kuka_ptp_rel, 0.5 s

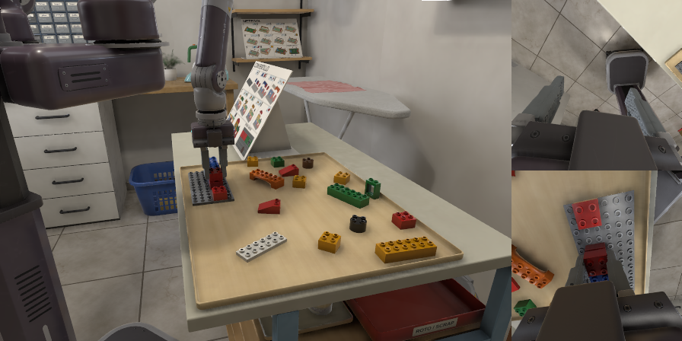R joints -2 39 53 106 -1 -18 138, 272 -180 50, 0 0 -100, -70 71 0, 31. L joints 12 16 18 107 0 40 -28, 410 263 312, -1 0 -100, -27 -96 0, 94. Torso joints 814. Base. Camera -341 -677 362, 79 49 -37, 52 -85 -2

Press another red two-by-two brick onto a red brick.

R: PTP_REL {A1 -0.28, A2 1.64, A3 0.04, A4 -1.61, A5 0.04, A6 -0.01, A7 0.24}
R: GRIP(18.5)
L: PTP_REL {A1 -0.01, A2 0.23, A3 -0.06, A4 -0.26, A5 0.00, A6 0.15, A7 0.01}
